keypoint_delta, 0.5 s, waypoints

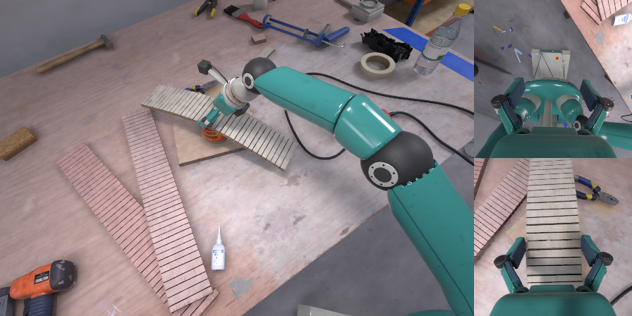R -110 537 484, -56 77 31, 49 0 87, 93. L -30 387 -147, 0 100 0, 21 0 98, 96. Camera 651, -6 85 52, 100 7 0

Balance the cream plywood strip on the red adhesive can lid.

R500506499505500508494499492 L500500500
